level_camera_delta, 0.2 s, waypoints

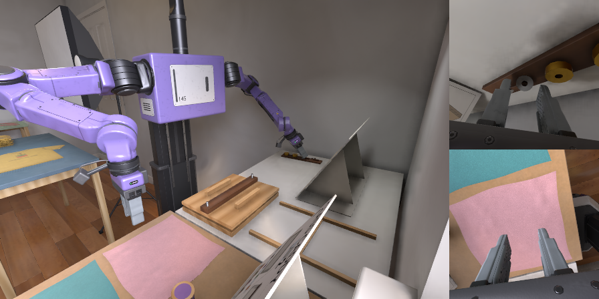R -243 326 473, 0 100 0, -67 0 74, 40. L 424 422 1138, 57 82 0, 0 0 100, 37. Base. Camera 1239, -1 32 95, 100 3 0

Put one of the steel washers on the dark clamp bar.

R500500500 L506509499 B500500500
